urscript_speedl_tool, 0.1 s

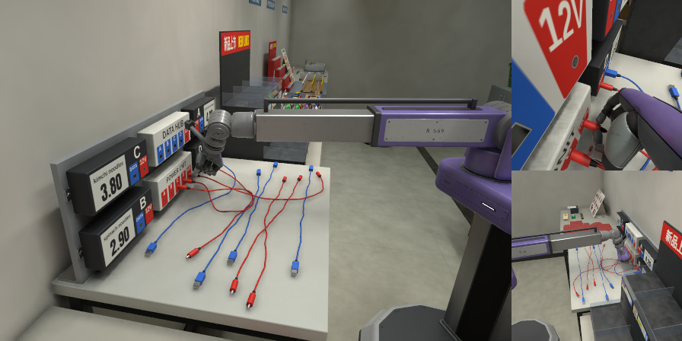R -187 458 1020, -51 84 -17, 20 31 93, 0, tips 14 35 104, 19 60 104, 7 33 70, -8 29 65, -18 31 57. Base. Camera 1354, 1 39 92, 100 -2 0

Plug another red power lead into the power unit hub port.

speedl(in_tool([-0.053, -0.044, -0.124, 0.18, -0.15, -0.47]), a=5)
rq_move(230)
set_thumb([0.012, -0.031, -0.001])
set_index([-0.008, 0.036, 0.001])
set_middle([-0.005, 0.010, 0.046])
set_ring([-0.005, 0.010, 0.026])
set_little([-0.004, 0.005, 0.040])
set_base([0.000, 0.000, 0.00])
